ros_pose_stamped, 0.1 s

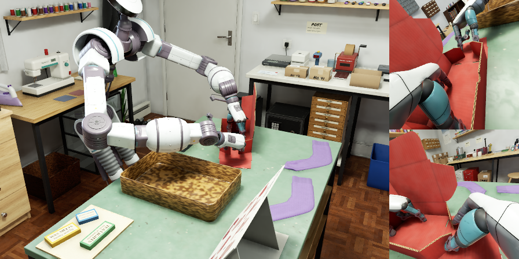R 736 -193 51, -15 67 -72, 98 21 0, 29, tips 21 22 158, 23 88 159, 8 54 89. L 701 11 21, 0 -1 -100, -77 64 0, 69, tips 19 3 153, 19 -118 154, 9 -55 88. Base. Camera 1056 -1731 843, -29 87 -41, 95 32 0
right_pose: {position: {x: 0.7357, y: -0.1930, z: 0.0506}, orientation: {x: -0.583, y: -0.722, z: -0.232, w: 0.291}}
right_gripper: {position: 0.0287}
right_thumb: {thumb_x: 0.0212, thumb_y: 0.0219, thumb_z: 0.1575}
right_index: {index_x: 0.0232, index_y: 0.0879, index_z: 0.1588}
right_middle: {middle_x: 0.0084, middle_y: 0.0541, middle_z: 0.0885}
left_pose: {position: {x: 0.7005, y: 0.0113, z: 0.0207}, orientation: {x: 0.422, y: -0.907, z: 0.003, w: 0.003}}
left_gripper: {position: 0.0694}
left_thumb: {thumb_x: 0.0192, thumb_y: 0.0034, thumb_z: 0.1529}
left_index: {index_x: 0.0194, index_y: -0.1183, index_z: 0.1543}
left_middle: {middle_x: 0.0087, middle_y: -0.0546, middle_z: 0.0876}
base: {forward: 0.0000, left: 0.0000, turn_left: 0.000}

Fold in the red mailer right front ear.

right_pose: {position: {x: 0.7419, y: -0.1872, z: 0.0503}, orientation: {x: -0.587, y: -0.725, z: -0.221, w: 0.284}}
right_gripper: {position: 0.0155}
right_thumb: {thumb_x: 0.0227, thumb_y: 0.0307, thumb_z: 0.1559}
right_index: {index_x: 0.0236, index_y: 0.0886, index_z: 0.1583}
right_middle: {middle_x: 0.0084, middle_y: 0.0540, middle_z: 0.0845}
left_pose: {position: {x: 0.6988, y: 0.0131, z: -0.0014}, orientation: {x: 0.422, y: -0.907, z: 0.005, w: 0.003}}
left_gripper: {position: 0.0545}
left_thumb: {thumb_x: 0.0211, thumb_y: 0.0000, thumb_z: 0.1537}
left_index: {index_x: 0.0213, index_y: -0.1158, index_z: 0.1550}
left_middle: {middle_x: 0.0087, middle_y: -0.0547, middle_z: 0.0887}
base: {forward: -0.0001, left: 0.0000, turn_left: 0.000}
